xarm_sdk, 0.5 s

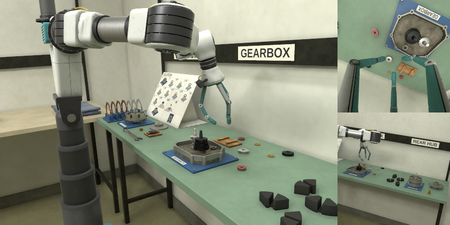R 510 -316 145, 25 -6 -97, 11 99 -3, 55, tips 0 -34 199, 30 17 199, -29 17 199. Base. Camera -118 -1145 416, 43 88 -22, 89 -45 -6
arm.set_servo_cartesian([509.5, -316.5, 144.8, -178.2, 14.6, 174.1])
arm.set_gripper_position(268)
arm.move_thumb(0.0, -34.3, 199.3)
arm.move_index(29.5, 17.0, 199.5)
arm.move_middle(-29.0, 17.0, 199.2)
base.move(0.0, 0.0, 0.0)

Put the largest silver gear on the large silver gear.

arm.set_servo_cartesian([564.2, -329.6, 70.5, -183.8, 24.4, 157.6])
arm.set_gripper_position(270)
arm.move_thumb(0.0, -34.5, 199.4)
arm.move_index(29.9, 17.1, 199.5)
arm.move_middle(-29.4, 17.2, 199.2)
base.move(0.0, 0.1, 0.0)
